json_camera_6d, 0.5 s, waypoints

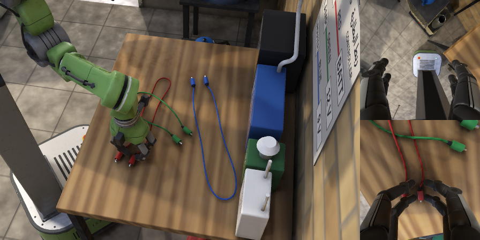R -119 77 1076, 4 54 84, 90 34 -27, 15, tips 18 -16 146, 18 15 145, -18 15 145, -18 -15 145. L -246 -456 1349, 1 60 80, 56 66 -51, 126, tips 18 74 147, 18 -74 147, -18 -74 147, -18 74 147. Base. Camera 934, -1 -60 -80
{"right": {"position": [-0.119, 0.077, 1.076], "rotation": [0.429, -0.768, 0.476, 0.903, 0.339, -0.265], "gripper": 0.015, "thumb": [0.018, -0.016, 0.146], "index": [0.018, 0.015, 0.145], "middle": [-0.018, 0.015, 0.145], "ring": [-0.018, -0.015, 0.145]}, "left": {"position": [-0.246, -0.456, 1.349], "rotation": [0.832, -0.449, 0.327, 0.555, 0.658, -0.509], "gripper": 0.126, "thumb": [0.018, 0.074, 0.147], "index": [0.018, -0.074, 0.147], "middle": [-0.018, -0.074, 0.147], "ring": [-0.018, 0.074, 0.147]}, "base": [0.000, 0.000, 0.000]}

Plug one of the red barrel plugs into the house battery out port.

{"right": {"position": [-0.119, 0.090, 1.091], "rotation": [0.467, -0.757, 0.456, 0.883, 0.370, -0.291], "gripper": 0.021, "thumb": [0.018, -0.018, 0.146], "index": [0.018, 0.019, 0.146], "middle": [-0.018, 0.019, 0.146], "ring": [-0.018, -0.018, 0.146]}, "left": {"position": [-0.246, -0.456, 1.349], "rotation": [0.832, -0.449, 0.326, 0.555, 0.658, -0.509], "gripper": 0.126, "thumb": [0.018, 0.074, 0.147], "index": [0.018, -0.074, 0.147], "middle": [-0.018, -0.074, 0.147], "ring": [-0.018, 0.074, 0.147]}, "base": [0.000, 0.000, 0.000]}
